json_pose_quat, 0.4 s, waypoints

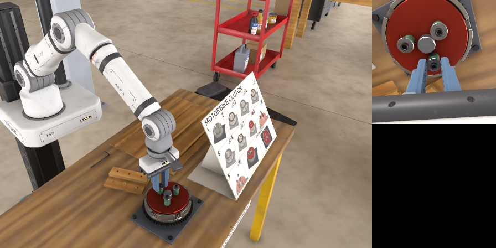R 703 52 103, -1 0 -100, -11 -99 0, 20. Base. Camera 1215 -395 803, -56 60 -57, 72 69 3
{"arm": {"position": [0.703, 0.052, 0.103], "rotation": [0.001, -0.998, 0.056, 0.004], "gripper": 0.020}, "base": [0.000, 0.000, 0.000]}

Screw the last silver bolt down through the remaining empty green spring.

{"arm": {"position": [0.702, 0.051, 0.102], "rotation": [-0.002, -0.914, 0.406, 0.005], "gripper": 0.000}}
